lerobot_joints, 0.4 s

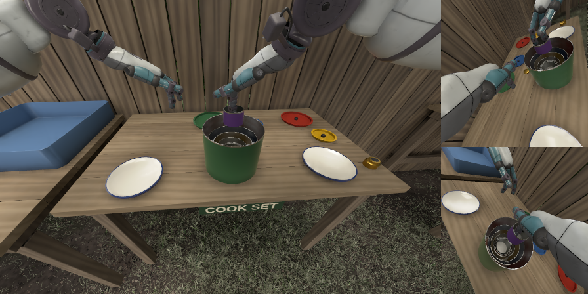R joints -27 126 85 124 91 -70 43, 631 -106 247, -6 -4 -100, 86 51 -7, 0, tips 73 128 91, 30 108 156, 5 142 153. L joints 129 57 -72 109 96 -72 4, 723 175 239, 0 1 -100, -64 76 0, 0, tips 73 -128 91, 30 -112 155, 6 -160 147. Torso joints 279. Base. Head -4 39. Camera 264 -5 439, 77 -5 -63, -7 -100 0
{"right_j1.pos": -27.1, "right_j2.pos": 126.1, "right_j3.pos": 85.2, "right_j4.pos": 124.1, "right_j5.pos": 90.6, "right_j6.pos": -70.2, "right_j7.pos": 42.8, "right_grip.pos": 0, "right_thumb_x.pos": 73.2, "right_thumb_y.pos": 128.2, "right_thumb_z.pos": 90.9, "right_index_x.pos": 30.0, "right_index_y.pos": 108.0, "right_index_z.pos": 155.6, "right_middle_x.pos": 5.3, "right_middle_y.pos": 141.9, "right_middle_z.pos": 153.1, "left_j1.pos": 129.4, "left_j2.pos": 56.5, "left_j3.pos": -72.0, "left_j4.pos": 108.8, "left_j5.pos": 95.8, "left_j6.pos": -72.2, "left_j7.pos": 4.0, "left_grip.pos": 0, "left_thumb_x.pos": 73.2, "left_thumb_y.pos": -128.0, "left_thumb_z.pos": 91.1, "left_index_x.pos": 29.8, "left_index_y.pos": -112.5, "left_index_z.pos": 154.9, "left_middle_x.pos": 5.7, "left_middle_y.pos": -159.9, "left_middle_z.pos": 147.1, "t1.pos": 279.2, "forward.pos": 0.0, "left.pos": 0.0, "turn_left.pos": 0.0, "pan.pos": -3.8, "tilt.pos": 39.2}

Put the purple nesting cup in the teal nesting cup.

{"right_j1.pos": -28.7, "right_j2.pos": 125.7, "right_j3.pos": 83.4, "right_j4.pos": 125.6, "right_j5.pos": 87.0, "right_j6.pos": -68.0, "right_j7.pos": 44.2, "right_grip.pos": 0, "right_thumb_x.pos": 73.2, "right_thumb_y.pos": 128.8, "right_thumb_z.pos": 91.1, "right_index_x.pos": 30.0, "right_index_y.pos": 105.0, "right_index_z.pos": 155.6, "right_middle_x.pos": 4.0, "right_middle_y.pos": 145.6, "right_middle_z.pos": 151.8, "left_j1.pos": 129.4, "left_j2.pos": 56.5, "left_j3.pos": -72.0, "left_j4.pos": 108.8, "left_j5.pos": 95.8, "left_j6.pos": -72.2, "left_j7.pos": 4.1, "left_grip.pos": 0, "left_thumb_x.pos": 72.9, "left_thumb_y.pos": -128.3, "left_thumb_z.pos": 91.0, "left_index_x.pos": 29.8, "left_index_y.pos": -112.7, "left_index_z.pos": 154.9, "left_middle_x.pos": 5.6, "left_middle_y.pos": -160.0, "left_middle_z.pos": 147.1, "t1.pos": 278.9, "forward.pos": 0.0, "left.pos": 0.0, "turn_left.pos": 0.0, "pan.pos": -3.8, "tilt.pos": 39.2}
